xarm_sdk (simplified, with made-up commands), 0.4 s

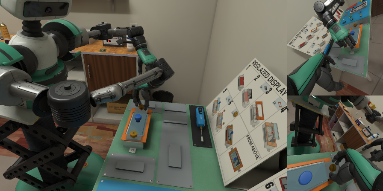R 490 18 65, 0 0 -100, -73 68 -1, 32, tips 15 23 124, 24 71 125, 6 70 126, -10 40 66, -21 39 60. L 482 186 121, 0 0 -100, -70 71 0, 43, tips 15 -7 125, 15 -86 126, 6 -44 74, -10 -40 66, -21 -39 60. Base. Camera 595 -656 513, -12 85 -51, 99 15 1
right.set_servo_cartesian([490.0, 17.7, 64.9, -179.7, 0.0, -133.1])
right.set_gripper_position(288)
right.move_thumb(14.9, 22.8, 124.1)
right.move_index(23.9, 70.9, 125.1)
right.move_middle(6.3, 69.7, 125.6)
right.move_ring(-9.7, 40.4, 65.8)
right.move_little(-21.3, 39.2, 59.8)
left.set_servo_cartesian([482.5, 185.9, 121.2, -180.0, 0.2, -135.2])
left.set_gripper_position(378)
left.move_thumb(15.4, -7.1, 124.6)
left.move_index(14.9, -85.9, 125.8)
left.move_middle(6.2, -43.7, 74.2)
left.move_ring(-9.6, -40.2, 65.9)
left.move_little(-21.3, -39.1, 59.6)
base.move(0.0, 0.0, 0.0)

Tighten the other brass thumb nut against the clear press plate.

right.set_servo_cartesian([489.6, 17.0, 60.5, -179.7, 0.0, -132.6])
right.set_gripper_position(178)
right.move_thumb(14.8, 29.1, 124.2)
right.move_index(23.9, 64.1, 125.1)
right.move_middle(6.3, 63.7, 124.6)
right.move_ring(-9.8, 40.7, 65.0)
right.move_little(-21.1, 39.3, 59.8)
left.set_gripper_position(374)
left.move_thumb(15.4, -6.9, 124.6)
left.move_index(14.7, -85.7, 125.8)
left.move_middle(6.2, -43.7, 74.3)
left.move_ring(-9.7, -40.1, 65.1)
left.move_little(-21.1, -39.4, 59.2)
base.move(0.1, 0.0, 0.0)
